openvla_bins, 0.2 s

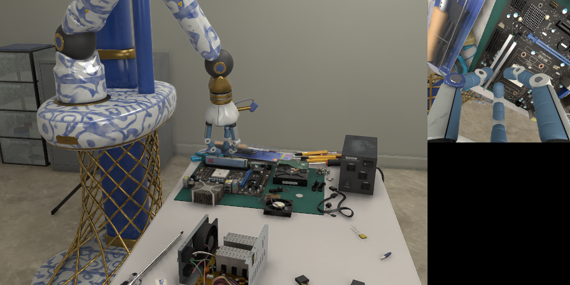R 30 19 1245, 7 87 49, -27 48 -83, 20, tips 0 -19 147, 15 9 146, -15 8 146. Camera 497, -1 -94 -33

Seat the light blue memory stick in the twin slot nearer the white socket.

128 124 127 129 129 127 36 128 129 128 128 128 128 128 128 128
